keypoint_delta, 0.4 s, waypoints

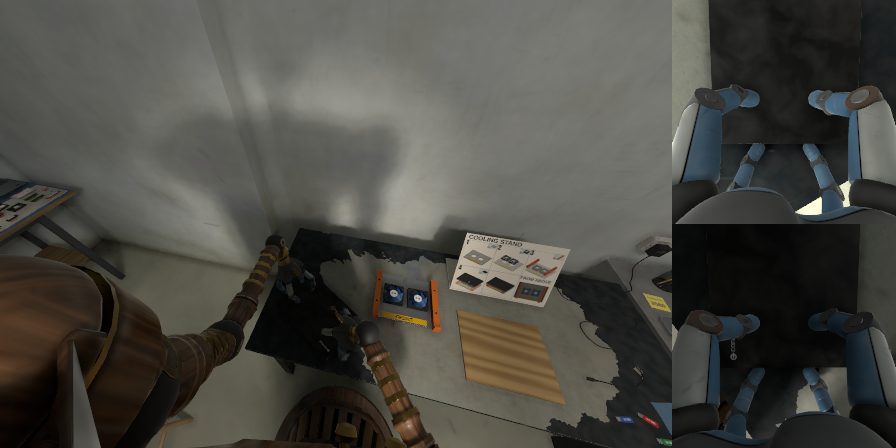R 18 1017 311, -29 91 29, 96 29 4, 99, tips 0 -59 179, 60 0 179, -1 60 178, -60 1 178. L -175 1016 506, 29 91 -29, -5 -29 -96, 100, tips 0 60 179, 60 0 179, -1 -60 179, -60 -1 179. Base. Camera 1052, 0 73 68, 100 0 0

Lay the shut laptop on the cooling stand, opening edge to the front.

R487501513507502500489497500t500501500i500500500m502500501r500498501 L512502487502501507501497490i500500500m502501500r500501500 B500500500
